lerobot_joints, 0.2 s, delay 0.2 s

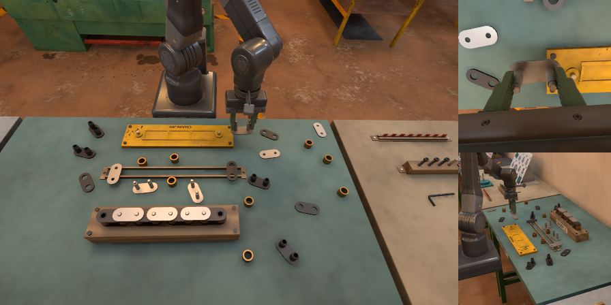R joints -48 20 108 0 52 44, 346 216 109, 1 0 -100, 6 -100 0, 50. Torso joints 441. Base. Camera 837 140 626, -60 5 -80, 2 100 5
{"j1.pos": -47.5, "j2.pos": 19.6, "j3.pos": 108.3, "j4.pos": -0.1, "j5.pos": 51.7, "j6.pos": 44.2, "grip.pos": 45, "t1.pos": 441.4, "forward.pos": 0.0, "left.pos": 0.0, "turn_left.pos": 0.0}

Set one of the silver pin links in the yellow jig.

{"j1.pos": -45.3, "j2.pos": 19.8, "j3.pos": 117.2, "j4.pos": -0.2, "j5.pos": 43.2, "j6.pos": 45.2, "grip.pos": 36, "t1.pos": 441.4, "forward.pos": -0.1, "left.pos": -0.1, "turn_left.pos": 0.0}
